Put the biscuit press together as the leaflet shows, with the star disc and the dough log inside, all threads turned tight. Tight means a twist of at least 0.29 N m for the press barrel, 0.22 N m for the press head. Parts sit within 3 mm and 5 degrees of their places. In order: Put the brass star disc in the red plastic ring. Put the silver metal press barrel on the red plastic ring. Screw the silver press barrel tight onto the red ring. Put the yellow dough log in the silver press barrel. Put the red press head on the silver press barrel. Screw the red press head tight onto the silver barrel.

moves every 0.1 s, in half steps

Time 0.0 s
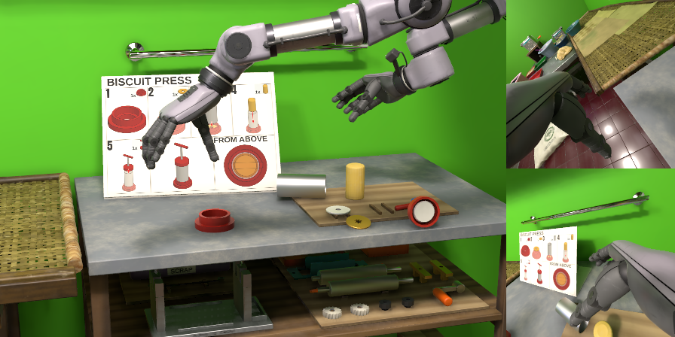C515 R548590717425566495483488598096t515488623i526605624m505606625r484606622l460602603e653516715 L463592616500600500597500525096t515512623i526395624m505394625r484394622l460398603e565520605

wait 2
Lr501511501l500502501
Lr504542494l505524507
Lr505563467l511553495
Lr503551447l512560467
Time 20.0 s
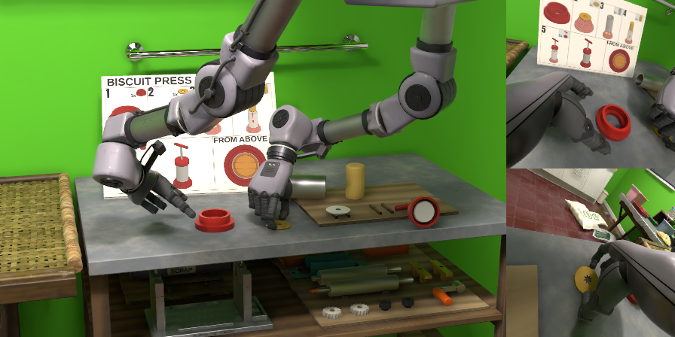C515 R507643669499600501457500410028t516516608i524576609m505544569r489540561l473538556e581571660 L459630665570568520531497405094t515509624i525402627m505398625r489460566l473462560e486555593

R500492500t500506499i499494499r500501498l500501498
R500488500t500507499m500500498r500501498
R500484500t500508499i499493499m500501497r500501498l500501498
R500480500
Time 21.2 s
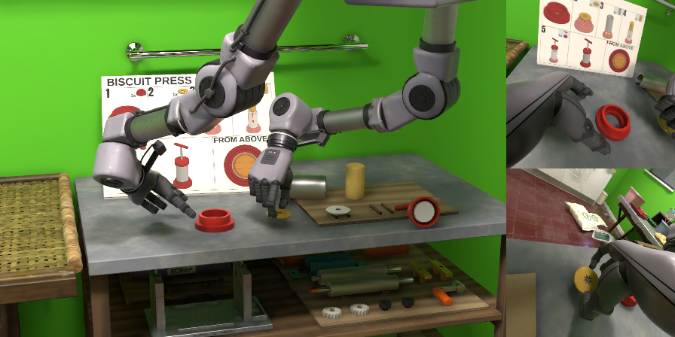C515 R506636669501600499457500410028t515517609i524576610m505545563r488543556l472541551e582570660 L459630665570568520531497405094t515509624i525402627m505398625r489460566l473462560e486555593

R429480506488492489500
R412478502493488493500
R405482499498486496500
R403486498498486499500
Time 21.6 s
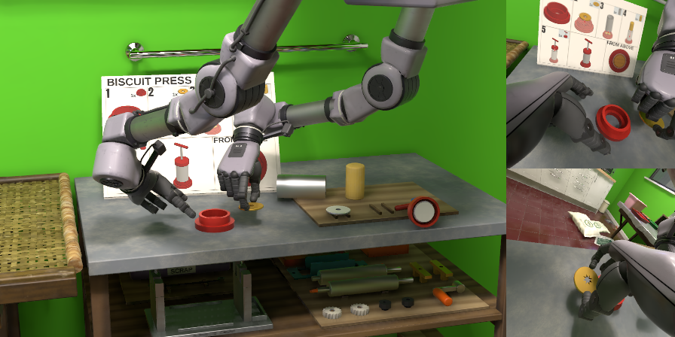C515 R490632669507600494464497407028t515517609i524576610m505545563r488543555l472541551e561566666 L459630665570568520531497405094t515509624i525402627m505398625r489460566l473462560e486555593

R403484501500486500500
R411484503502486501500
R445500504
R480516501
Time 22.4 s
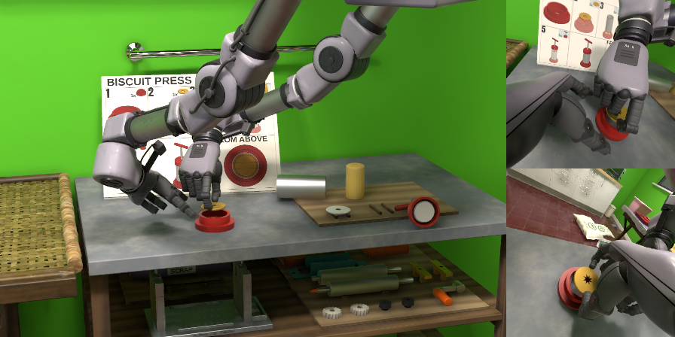C515 R472633670508600495473497404028t515517609i524576610m505545563r488543555l472541551e540555673 L459630665570568520531497405094t515509624i525402627m505398625r489460566l473462560e486555593

R503512499
R503522499
R503520499
R500512500
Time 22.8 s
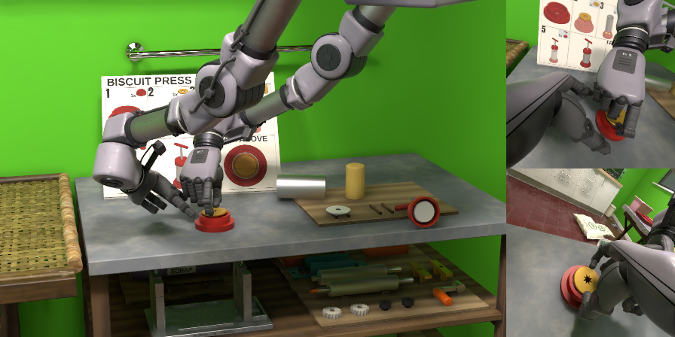C515 R473636670508600494473497404028t515517609i524576610m505545563r488543555l472541551e539554674 L459630665570568520531497405094t515509624i525402627m505398625r489460566l473462560e486555593

R500506500
hold
hold
R500500500500498500500t501506499i500493497
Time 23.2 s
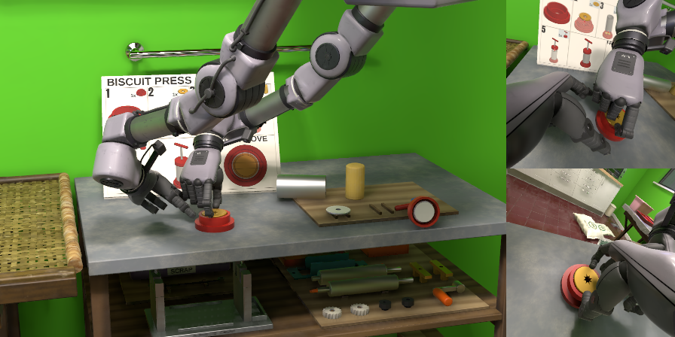C515 R473636670508600495473497404028t515517608i524576611m505545563r488543555l472541551e538554674 L459630665570568520531497405094t515509624i525402627m505398625r489460566l473462560e486555593

R500498500t500502500i500498499
R500496500499496502500t500499500i500500501
R500496500i500501502
R500494500500498500500t500498500i500502503
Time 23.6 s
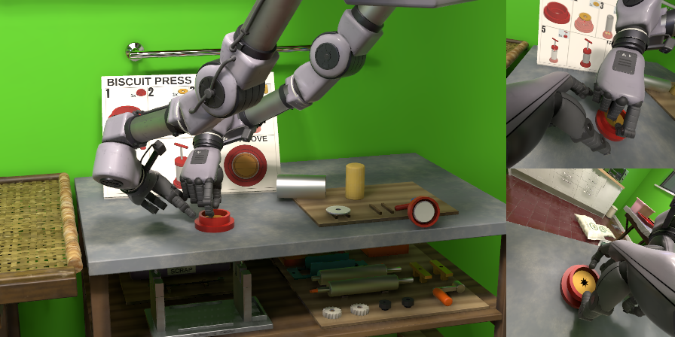C515 R473636670507600495475497403029t515517608i524577612m505545563r488543555l472541551e538554674 L459630665570568520531497405094t515509624i525402627m505398625r489460566l473462560e486555593

R500494500t500495504i500505505m500499504r500498504l500498503
R500488500t500494506i500506506m500499506r500497506l501498505
R502482501500504500500i500504503m500500507r500498507l501498506
R516478516498506506500t500498503i500501500m500500506r500499506l500499505
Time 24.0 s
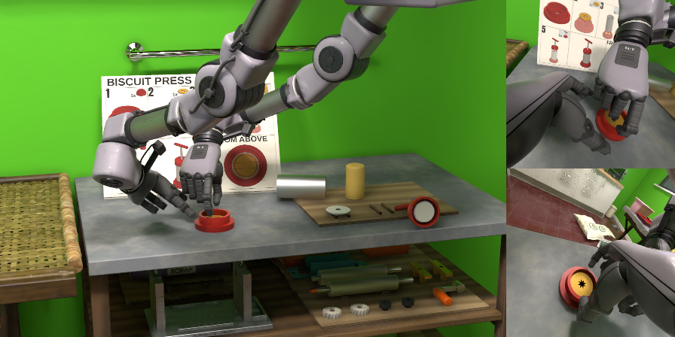C515 R473633670507600495473497404038t515511614i524583617m505544569r489541562l473538557e540555673 L459630665570568520531497405094t515509624i525402627m505398625r489460566l473462560e486555593

R537480532498504511500m500500505r500500504
R564494552498500521500m500499504r500500503l500500502
R581506566498500528500 L503502502
R592508571500498529500m500500501 L521510504
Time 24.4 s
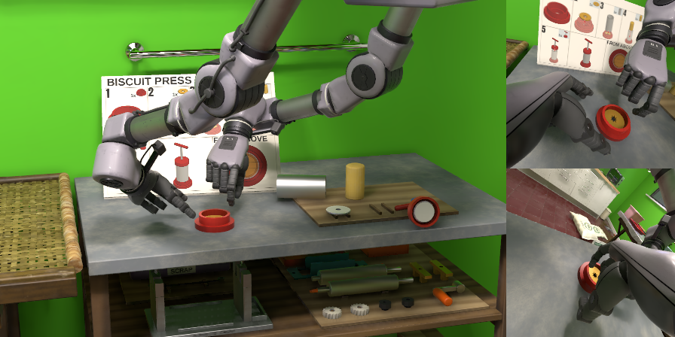C515 R486632681491599494473492404037t515511615i524582616m505543574r489540566l473538559e557563674 L459631665570568520531497405094t515509624i525402627m505398625r489460566l473462560e486555593

R592500571503496528500 L541522510
R585482571507492526500 L555528515
R582466571511490524500 L557530516
R581458566510490521500 L548524515
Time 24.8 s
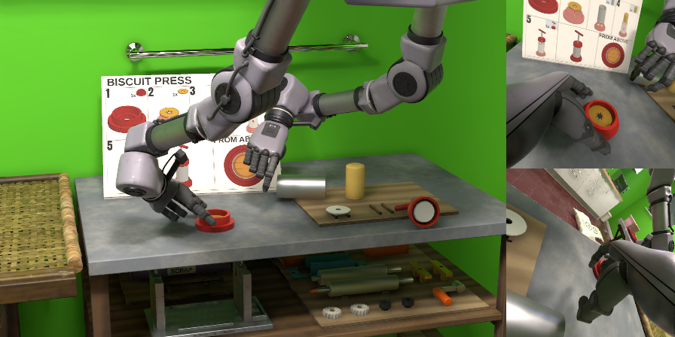C515 R503627696473596498481493402037t515511615i524582616m505543574r489540566l473538559e578565679 L470636668571568520531497405094t515509624i525402627m505398625r489460566l473462560e493557594

R588462556508490520500 L529518510
R595472549508492520500 L516508506
R600482548509494523500
R609488546509496523500
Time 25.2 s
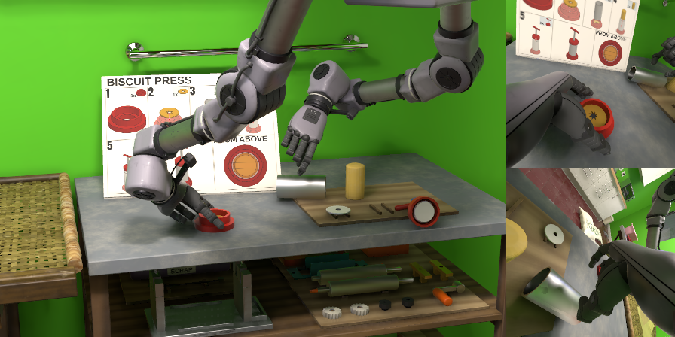C515 R522621706459591502487497401037t515511615i524582616m505544574r489540566l473538559e601561686 L473638669570568521531497405094t515509624i525402627m505397625r489460566l473462560e495558595

R601492543510498521500
R569502529507498514500
R532514514504500508500
R507514504502500504500
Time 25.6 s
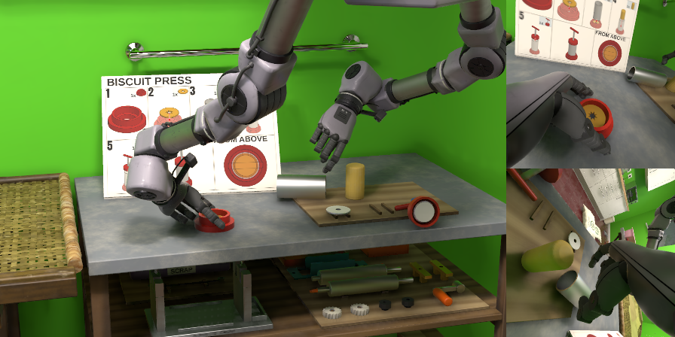C515 R534622711451587506488500401037t515511615i524582616m505544574r489540566l473538559e616555688 L473638670570568521531497405094t515509624i525402627m505397625r489460566l473462560e495558595

hold
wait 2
Lm500501500
Rt500498502i500503503m500500504
Rt500492507i501511508m500505523
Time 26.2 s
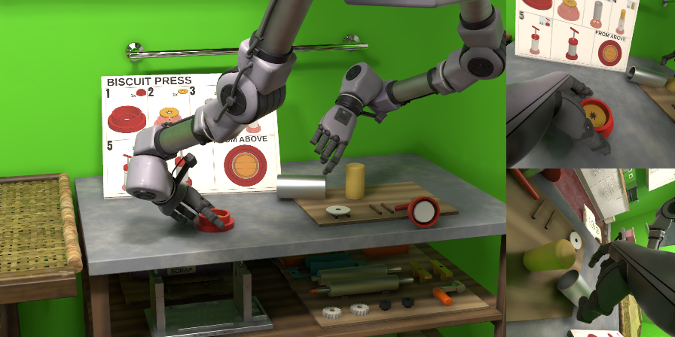C515 R534622711451587506488500401040t515509616i524584618m505543577r489540566l473538559e616555688 L473638670570568521531497405094t515509624i525402627m505397625r489460566l473462560e495558595

Rt500484509i501518508m500529544
Rt500481505i502518504m500554544
Rt500487501m500552526 Lm500501501
Rm500537507
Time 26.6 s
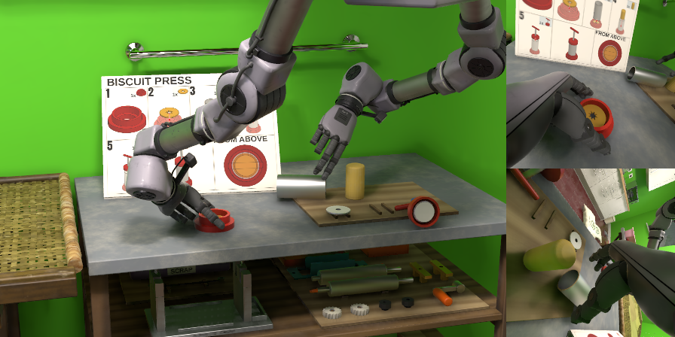C515 R534622711451587506488500401095t515490623i526605625m505596626r489540566l473538559e616555688 L473637669570568521531497405094t515509624i525402627m505397625r489460566l473462560e495558595

Rt500497500i500501500
hold
hold
Lm500501500
R500504500t500507502i500498501m500498500 Lt500497501m500502500
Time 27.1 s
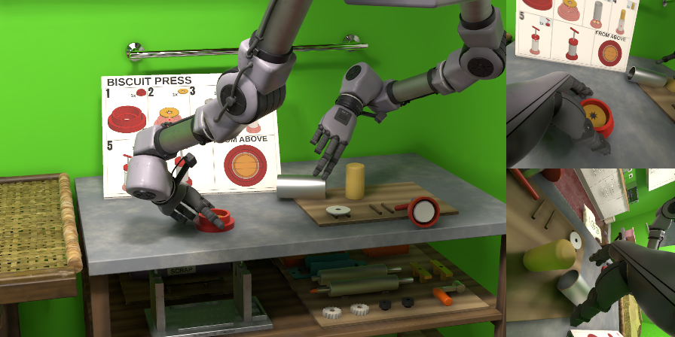C515 R534622711451587506488500401096t515488623i526605625m505606625r489540566l473538559e616555688 L473637669570568521531497405094t515509624i525402627m505398626r489460566l473462560e495558595

R494522498t500510501i499495501m500495500 Lt500493501i500499499m500505500
R491538496498500499500t500512501i499491501m500491500 Lt500490500i500503499m500508500
R488544497t500511500i499490500m500490500 L499502497t500490500i500505499m500511500
R489540498t500509500i499490500m500489500 Lt500491499m500512500
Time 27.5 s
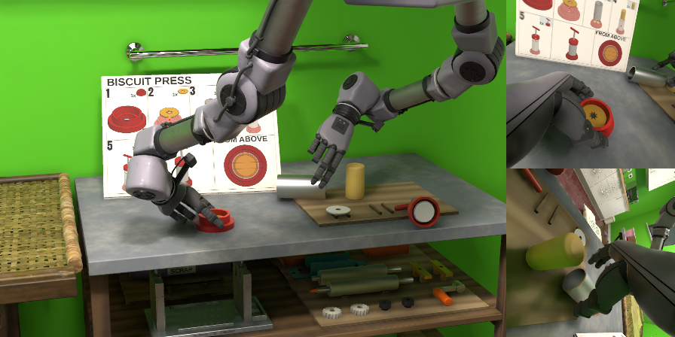C515 R533628711451587505488499401080t515501625i525595626m505597625r489540566l473538559e611558686 L473638669570568521531497405079t515499625i525406627m505404625r489460566l473462560e495558595

R492532502t500504500i499491500m500490500 Lt500491500i500505499m500512500
R496520499t500503500i500496500m500495500 Lt500490500i499507499m500512500
R499510502t500502500i500502500m500500499 Lt500501500i499510500m500501500
Rt500511500i500499500m500498500r500500499l500500499 Li499510500m500499500
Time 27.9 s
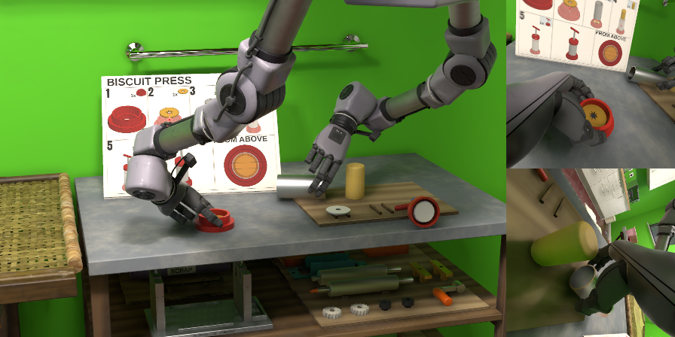C515 R531633711451587505488499401068t515506625i524589626m505589625r489540566l473538559e608559686 L473638669570568520531497405066t515494625i524414625m505411625r489460566l473462560e495558595

Rt500501500i500499500m500498500r500499500l500499500 Li499511500
Rt500505500m500496500 Li500503500m500501500
Rt500499500i500501500m500499500r500500501l500500501 Lt500481499i500505499m500509499r500500498l500500499
Rt500504500i500497500m500496500 Lt502463495i499511498m500516498r500500497l500500497
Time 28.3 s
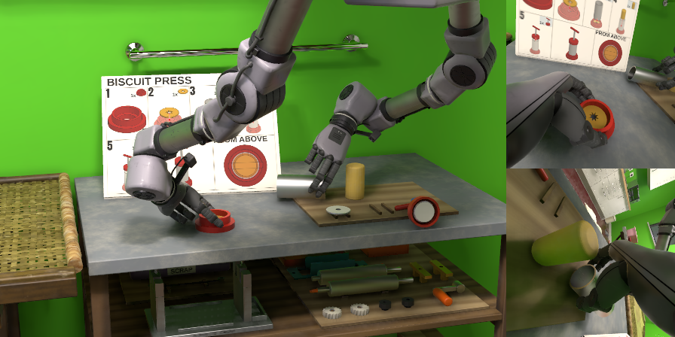C515 R531633711451587506488500401060t515512625i524588626m505586625r489540566l473537559e608559686 L473638669570568520531497405064t515495624i524420626m505412625r489460566l473462559e495558595

Rt500507500i499494500m500493501 Lt503454490i499519496m500521496r500500497
Rt500510500i499490500m500490501 Li498520496r500500497
Rt500510500i499490500m500489500 Lt503455489i498523496m500524495r500500497l500500498
Rt500497499i499489499m500500499 Lr500500497l500500498
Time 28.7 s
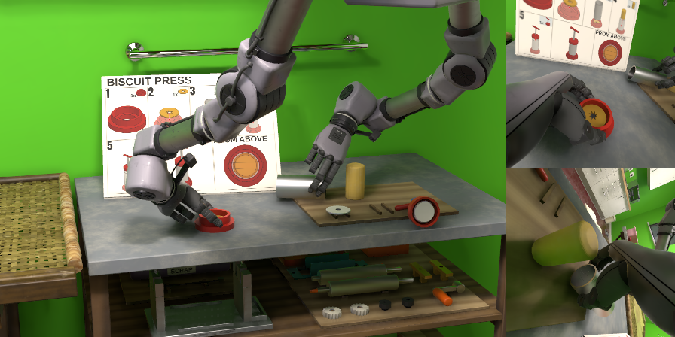C515 R531633711451587506488499401049t515516625i523580626m505580626r489540566l473538560e608559686 L473638669570568520531497405061t515492625i524419625m505412625r489460562l473462556e495558595

Rt501509498i500497499m500495498r500500499l500500499 Lr500500497l500500498
Rt502528493i499491498m500489496r500500497l500500497 Lr500499497l500500498
Rt504544486i499486497m500481494
Rt504543486i499481497m500480494r500500497 Lr500499498l500499498
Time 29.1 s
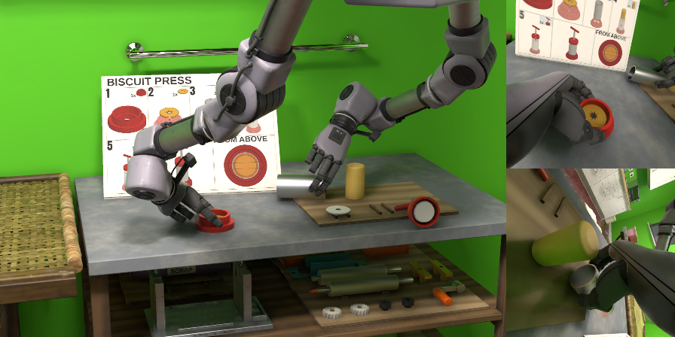C515 R531633711451587506488500401047t515517624i523579625m505579625r489540564l473538557e608559686 L473638669570568520531497405061t515492625i524419625m505413625r488459558l473462554e495557595

R498496499t504542485i498479496m500477493r500500497l500500498
R500486500t505542485r500500497l500500498
R500474500r500500497l500500498 L500502500r500499499l500499499
R497466498497504498500r500500497l500500498 L500504500
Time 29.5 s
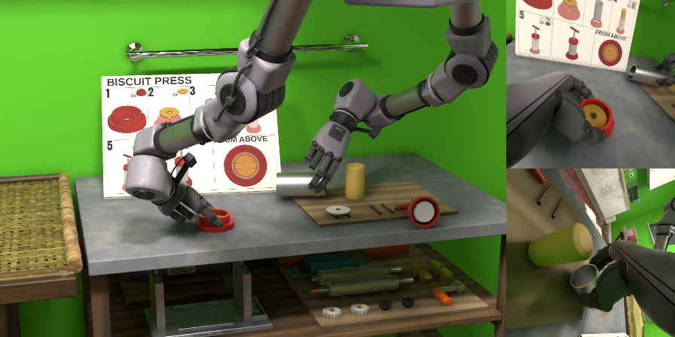C515 R531630711451587506488500401047t514518624i523579625m505579625r489540560l473538555e609559686 L473638669570568520531497405061t515492625i524419625m505413625r488458557l473461552e495557595

R490466493492508494500
R479474488483514489500r500501497l500501498 Lt504455488r500499499l500499499
R471486483478520483500
R466492480474520481500
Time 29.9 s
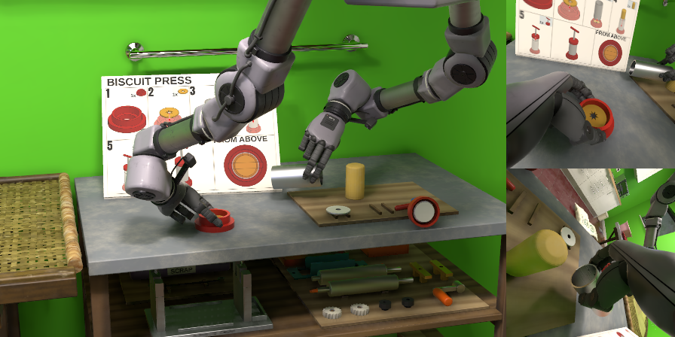C515 R528625708458591501478491403047t514518624i523579625m505579625r488541557l473539553e607559686 L473638669570568520530497405061t515492625i524420625m505413625r488457556l472460551e494557595

R465490477474520481500r500501499l500501498
R465488477474520481500
R466486475474520481500
R464486474476520482500
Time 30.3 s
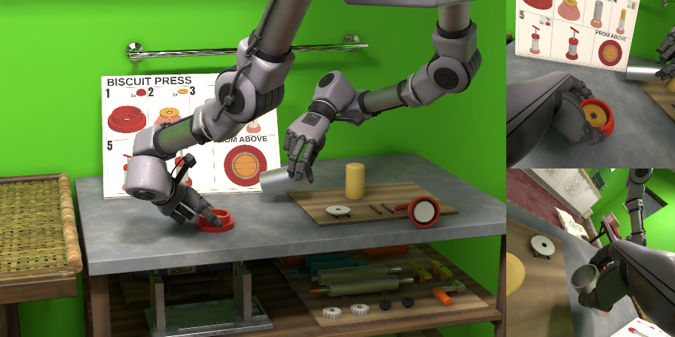C515 R521623703471595488462477410047t514518624i523579625m505579625r488542556l472539551e599562686 L473638669570568520530497405061t515492624i524419625m505413625r488457555l472460551e494557595

R464486471475522483500
R461484472475522483500
R463484473474522481500
R464484474474520481500
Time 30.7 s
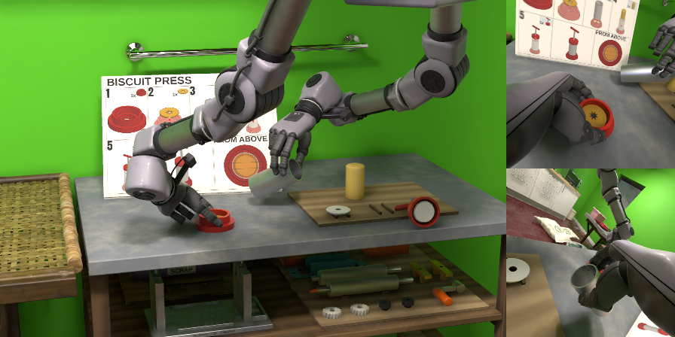C515 R513620697481595475445469423047t514518624i523579625m505579625r488542556l472540551e592563684 L473638669570568520530497405061t515492624i524420625m505413625r488457555l472460551e494557595

R463486473474520481500
R461486476476518479500
R459486475476518479500
R458484477476518479500
